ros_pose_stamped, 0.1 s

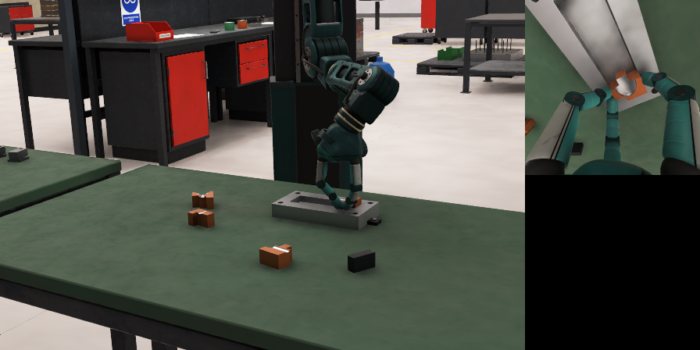R 359 23 47, 0 1 -100, 0 100 1, 33, tips 0 -10 152, 47 27 154, -9 5 152. Base. Camera 1777 -117 497, -96 -1 -26, -1 100 -4
pose: {position: {x: 0.3593, y: 0.0226, z: 0.0465}, orientation: {x: 0.000, y: -1.000, z: -0.003, w: 0.001}}
gripper: {position: 0.0327}
thumb: {thumb_x: 0.0000, thumb_y: -0.0095, thumb_z: 0.1523}
index: {index_x: 0.0470, index_y: 0.0271, index_z: 0.1539}
middle: {middle_x: -0.0088, middle_y: 0.0051, middle_z: 0.1519}
base: {forward: 0.0000, left: 0.0000, turn_left: 0.000}

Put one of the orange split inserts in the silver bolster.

pose: {position: {x: 0.3606, y: 0.0239, z: 0.0471}, orientation: {x: -0.001, y: -1.000, z: -0.005, w: 0.000}}
gripper: {position: 0.0495}
thumb: {thumb_x: 0.0000, thumb_y: -0.0185, thumb_z: 0.1503}
index: {index_x: 0.0630, index_y: 0.0361, index_z: 0.1530}
middle: {middle_x: -0.0138, middle_y: 0.0081, middle_z: 0.1499}
base: {forward: -0.0001, left: 0.0000, turn_left: 0.000}
